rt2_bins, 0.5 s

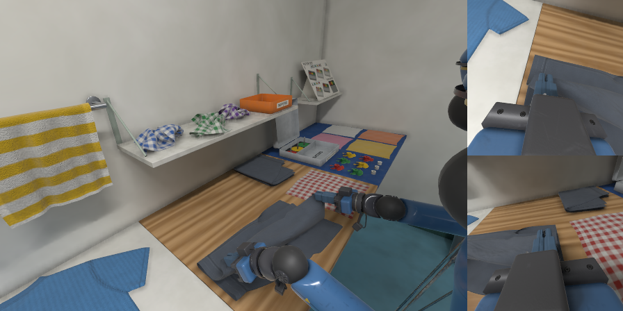R 410 -169 908, 98 0 -21, 0 -100 0, 4. L 499 234 872, 83 1 -55, 0 -100 0, 4. Base. Camera 158 544 1408, 63 -66 -41, -74 -67 -6

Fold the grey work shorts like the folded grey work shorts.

0 176 128 172 128 133 129 247 155 128 154 128 121 128 238 128 128 128
